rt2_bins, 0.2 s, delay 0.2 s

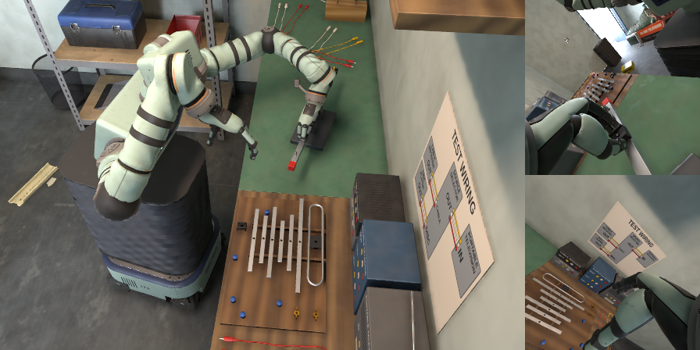R 483 -265 455, 0 0 -100, 100 0 0, 81, tips 13 -10 103, 18 89 104, 3 90 105. L 555 168 112, -1 -2 -100, 6 100 -3, 16, tips 12 -24 104, 17 -53 105, 3 -54 105. Base. Camera 750 -877 1134, -20 62 -76, 95 30 -1

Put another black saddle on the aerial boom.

0 128 128 128 128 128 128 0 128 128 128 128 128 128 128 128 128 128 128 125 128 128 128 250 128 128 128 128 128 128 128 128 128 128 128 128
